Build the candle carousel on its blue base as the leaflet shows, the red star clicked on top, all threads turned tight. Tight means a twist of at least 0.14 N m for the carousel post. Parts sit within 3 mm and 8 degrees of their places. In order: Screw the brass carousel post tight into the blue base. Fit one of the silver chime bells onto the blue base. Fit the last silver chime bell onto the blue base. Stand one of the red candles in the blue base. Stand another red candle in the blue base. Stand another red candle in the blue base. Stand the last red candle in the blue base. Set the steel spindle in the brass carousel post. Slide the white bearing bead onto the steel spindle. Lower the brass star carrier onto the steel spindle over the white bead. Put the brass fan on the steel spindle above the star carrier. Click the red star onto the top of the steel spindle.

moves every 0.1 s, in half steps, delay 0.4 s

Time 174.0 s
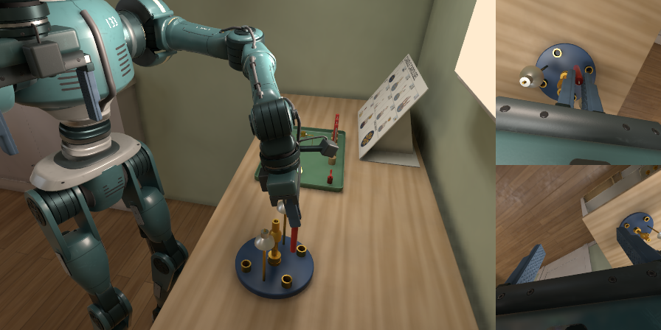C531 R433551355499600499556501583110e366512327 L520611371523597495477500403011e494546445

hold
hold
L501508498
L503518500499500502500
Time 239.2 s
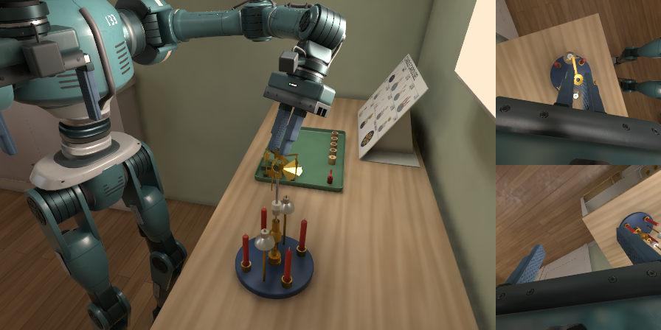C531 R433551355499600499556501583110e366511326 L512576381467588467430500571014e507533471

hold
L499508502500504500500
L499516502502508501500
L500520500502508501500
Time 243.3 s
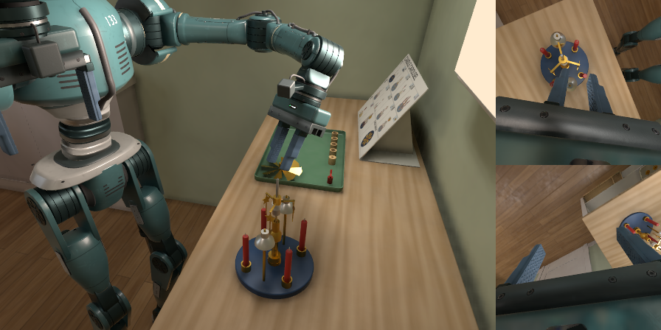C531 R433551355499600499556501583110e366511326 L514590397462588473441500581029e511542486

L512546595502520501500e492510561
L512548595502520501500e490508557
L512546593500518500500
L512546595500518500500
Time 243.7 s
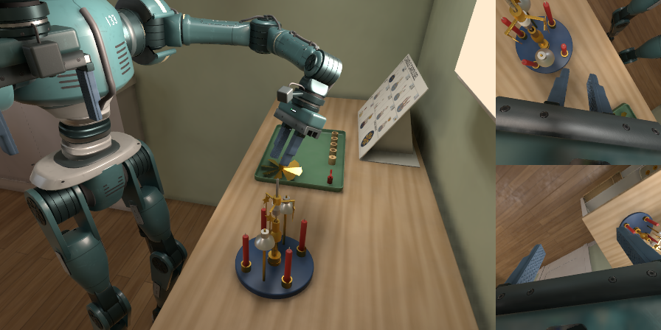C531 R433551355499600500556501583110e366511326 L516599416459588478452500588029e511546498

L514546597502518501500
L512546595502518501500
L512546595500520500500
L513544594500520500500
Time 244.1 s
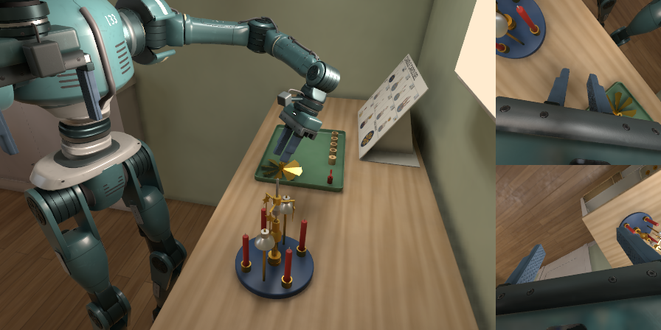C531 R433551355499600499556501583110e366511326 L518609437456588484465500594029e508549512

L512546593501518498500
L510548584501516498500e487500528
L509546569500514500500
L508542543500510500500
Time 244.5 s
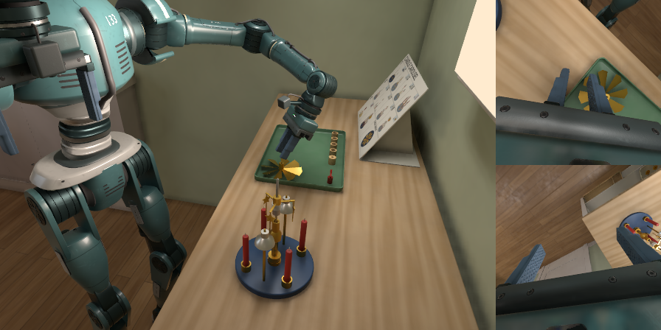C531 R433551355499600499556501583110e366511326 L521619458454588490479500598029e504551523

L503536520
L501522506
hold
hold
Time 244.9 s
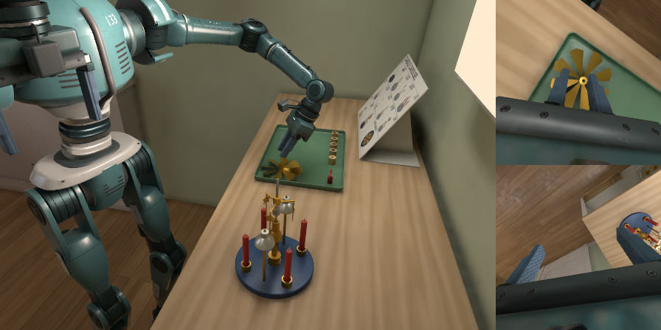C531 R433551355499600499556501583110e366511326 L524630477453588496492500600029e501552529

hold
hold
L498516499
L496532499
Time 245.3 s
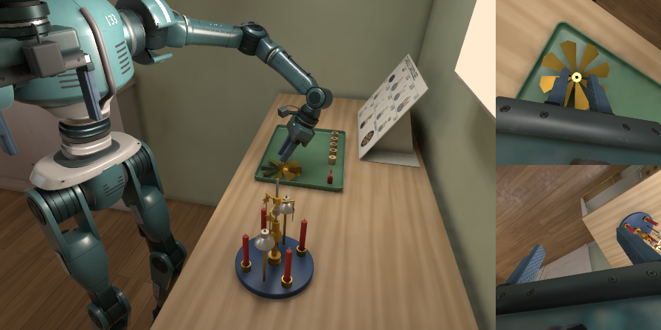C531 R433551355499600499556501583110e366511326 L524635479453588497493500600029e501554529

L496532499
L500524500
L500514500
hold
hold
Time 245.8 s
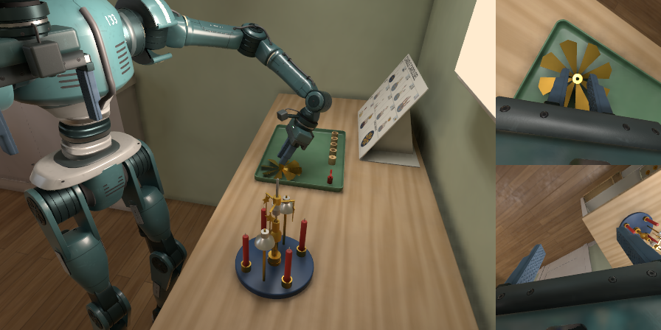C531 R433551355499600499556501583110e366511326 L523638479453588497493500600029e501556528

L500500500500498500471
hold
hold
hold
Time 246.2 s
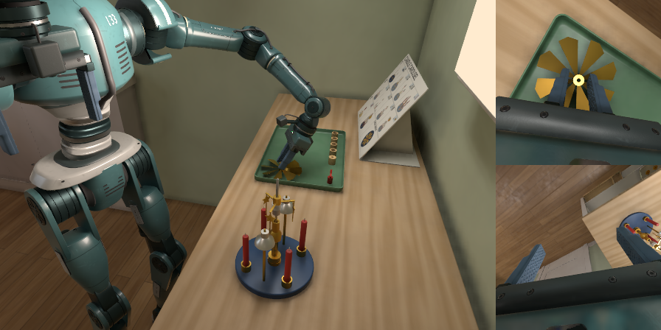C531 R433551355499600499556501583110e366511326 L523642479453588497493500600029e501557527

hold
hold
hold
hold
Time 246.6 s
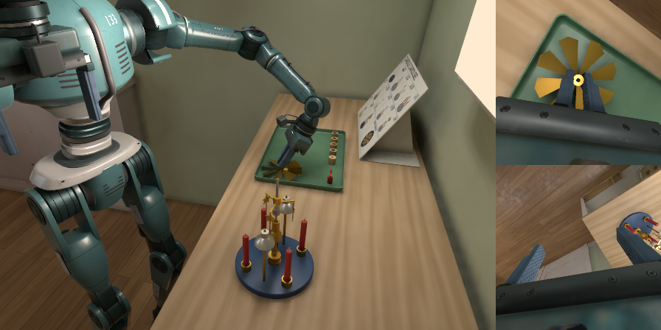C531 R433551355499600499556501583110e366511326 L523642479453588497492500600015e501557527

L500474500
L501446496
L498426476499498502500
L493420455499494502500
L491428434500488500500
L490440419500486500500e517480473
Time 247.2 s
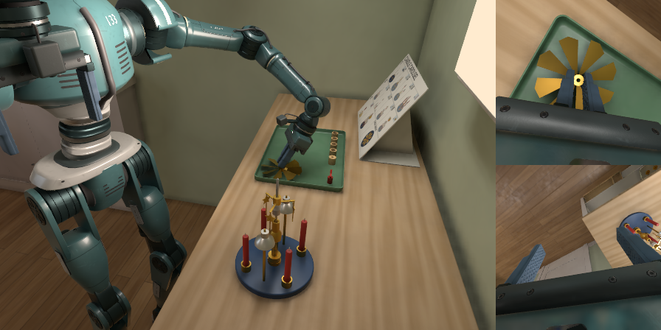C531 R434551355499600499556501583110e366511326 L523640479453588497492500600014e501556528

L491444411499486502500
L491444411500486500500
L488446415500486500500
L488446412500484500500
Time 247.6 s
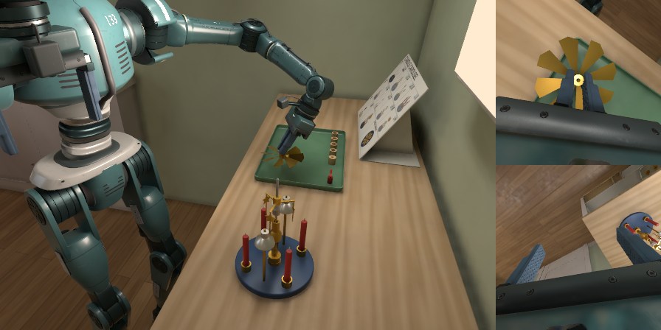C531 R433551355499600499556501583110e366511326 L522624470454588494487500599014e502552528

L489446413499484502500
L491446414499486502500
L489446413498486499500
L489446413498486499500
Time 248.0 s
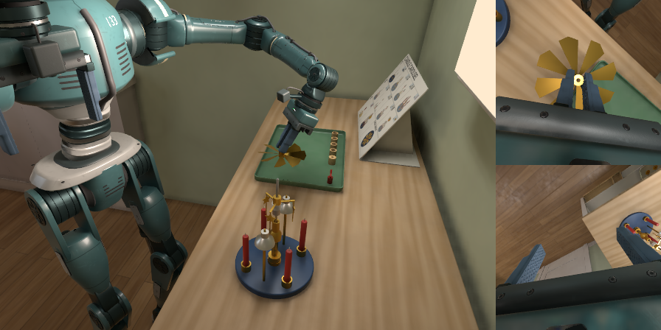C531 R433551355499600499556501583110e366511326 L520611451454588489477500597014e506549519

L489446413500484500500e509476440
L489446413500484500500e507472436
L491446414498486499500e504476434
L491446414498486499500e501478434
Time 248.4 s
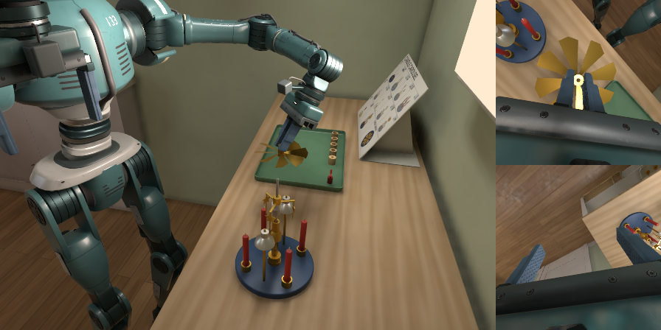C531 R434551355499600499556501583110e366511326 L518599431456588484466500594014e509546508

Re500500500 L489444413498486499500e495474429
L490448416500486500500e492474427
L491446414500484500500e487472423
L491452414498484499500e482472427
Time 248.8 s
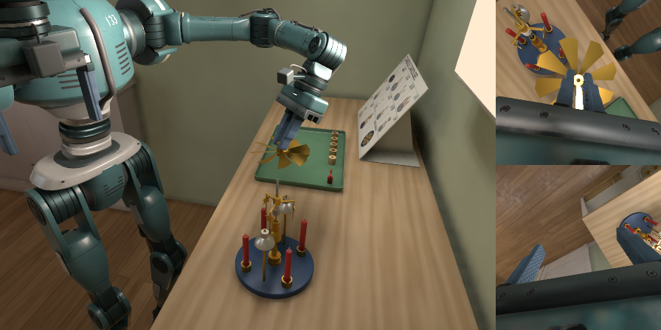C531 R433551355499600499556501583110e366511326 L515586410458588478454500589014e511539490

L491488431498488499500
L494524451500492500500
L499538474
L500538493
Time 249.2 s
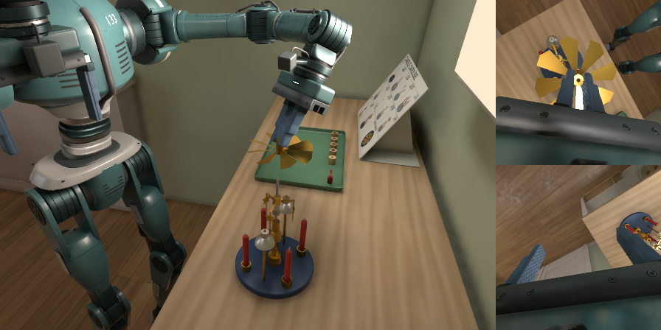C531 R434551355499600499556501583110e366511326 L513575393460588475446500584014e509535477

L500522503
L500506503
L500500500
hold
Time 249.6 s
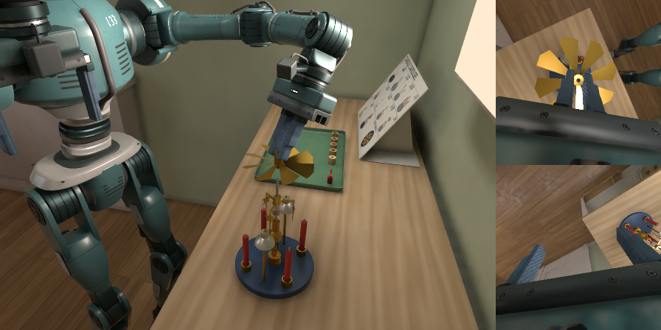C531 R433551355499600499556501583110e366511326 L512577381462588472440500580014e506535467

L500502500500498500500
L500508500499494502500
L500514500500490503500
L498516499
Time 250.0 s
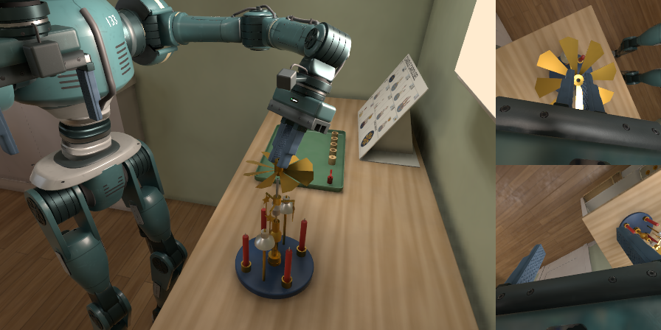C531 R433551355499600499556501583110e366511326 L512580381463588472440500580014e506537467

L501516498500498500500
L500514500
L500510500
hold
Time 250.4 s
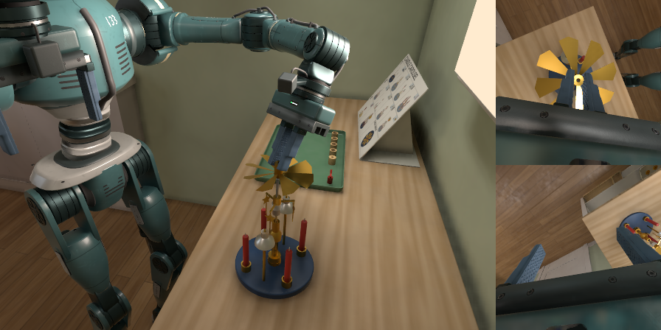C531 R433551355499600499556501583110e366511326 L512582381463588470437499578014e507538468

hold
L500500500
hold
L500502500
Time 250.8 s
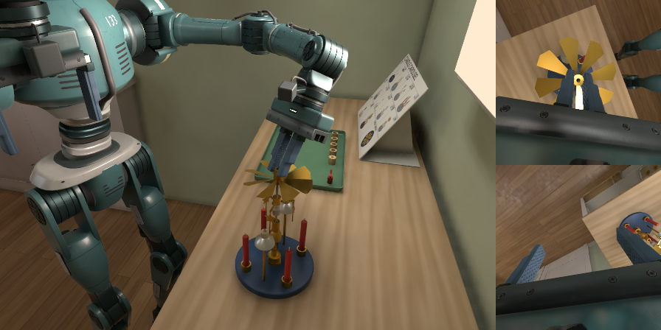C531 R433551355499600499556501583110e366511326 L512585381463588470436499577014e507540468

L500514500
L500526500
L500532500
L500532500
L499526502
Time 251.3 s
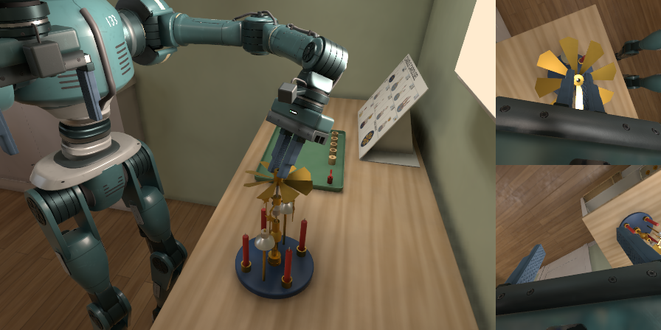C531 R433551355499600499556501583110e366511326 L512586381463588470436499577014e507540468

L500516500e500502500
L502508501e500498500
Le500500500
hold
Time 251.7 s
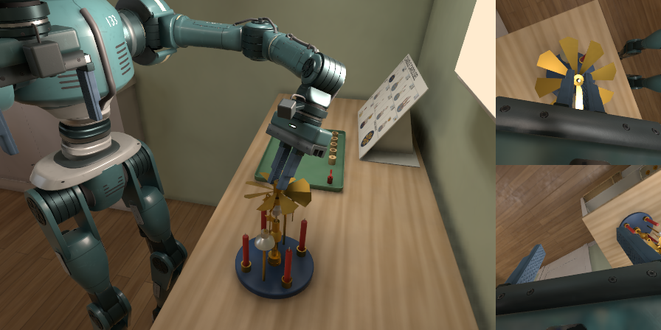C531 R433551355499600499556501583110e366511326 L512593381463588470436499577014e507544468

hold
L500500500500500500500
hold
hold
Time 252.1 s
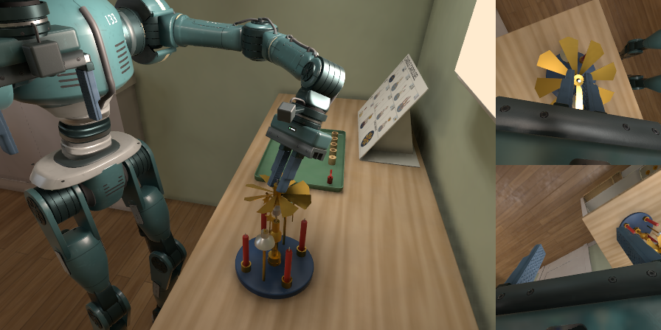C531 R433551355499600499556501583110e366511326 L512594381463588470436500577014e507543469

hold
L500500500500500500511
hold
hold
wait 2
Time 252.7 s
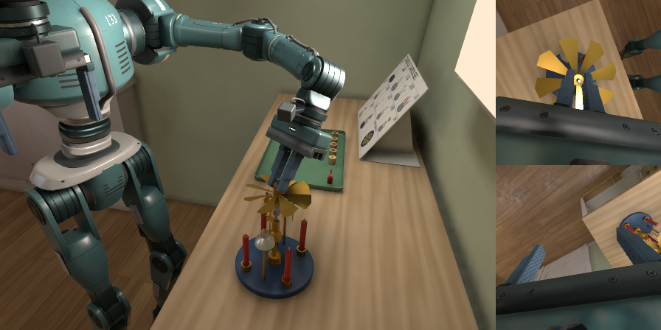C531 R433551355499600499556501583110e366511326 L512594381463588470436500577016e507543469

hold
hold
L502476501
L504456508501498498493
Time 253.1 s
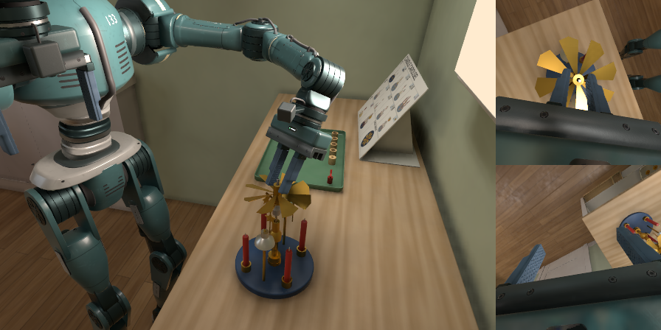C531 R433551355499600499556501583110e366511326 L512594381463588470436500577025e507543469

L518464533505492496500
L535490560509486494500
L548518577513484492500
L550536581513484492500e512498561
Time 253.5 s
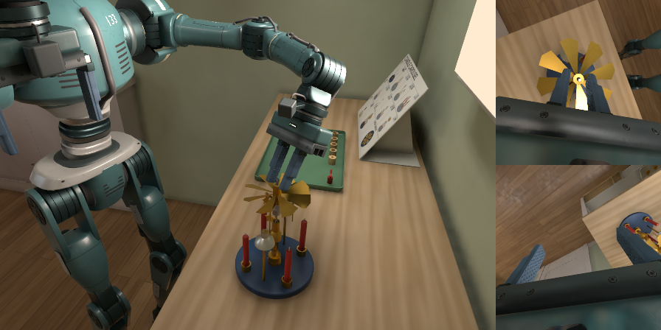C531 R434551355499600499556501583110e366511326 L512590381463588470436500577025e507543469

L550546584513482492500e510500561
L550544581513482492500
L549546583513482492500
L549546583513482492500
